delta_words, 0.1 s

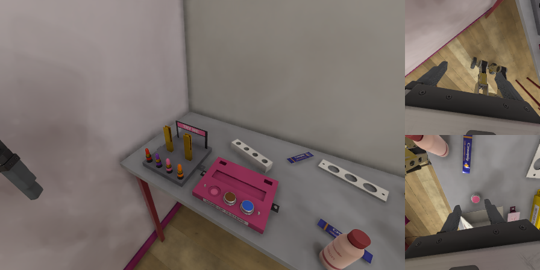R 475 337 118, 0 100 0, 52 0 86, 54. L -341 241 155, 0 100 0, 98 0 20, 110. Base. Camera 494, 0 60 80, 100 0 0

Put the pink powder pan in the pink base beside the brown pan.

R right 29 down 41 near 12 tipaway 0 L right 0 tipaway 0 B500500500
